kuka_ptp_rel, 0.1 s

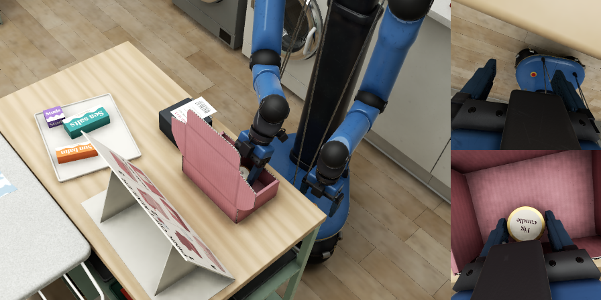R joints -38 26 90 -19 -98 42, 560 75 890, 42 -7 -91, -17 -99 0, 62. L joints 8 -4 111 0 -106 -8, 404 261 765, 1 0 -100, 0 -100 0, 94. Torso joints 634. Base. Camera 1351 558 2072, -54 -37 -76, -63 78 7

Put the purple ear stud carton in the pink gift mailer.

R: PTP_REL {A1 0.07, A2 0.62, A3 1.59, A4 -0.11, A5 -2.07, A6 -0.78}
